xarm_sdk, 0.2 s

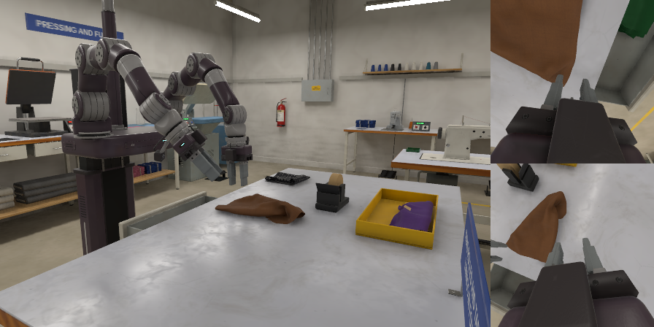R 621 -233 1003, 59 32 -75, 47 -88 -1, 40. L 543 6 920, 6 -1 -100, -100 0 -6, 36. Base. Camera 1147 -939 1195, -51 84 -19, 85 52 0
right.set_servo_cartesian([621.2, -232.6, 1003.5, -179.4, -41.8, 27.5])
right.set_gripper_position(365)
left.set_servo_cartesian([542.6, 5.7, 919.7, -176.4, -0.4, -90.0])
left.set_gripper_position(324)
base.move(0.0, 0.0, 0.0)

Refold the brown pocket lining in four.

right.set_servo_cartesian([621.1, -232.7, 1003.6, -179.4, -41.9, 27.4])
left.set_servo_cartesian([551.6, 13.7, 912.4, -177.2, -0.4, -95.3])
left.set_gripper_position(297)
base.move(-0.1, -0.1, 0.0)
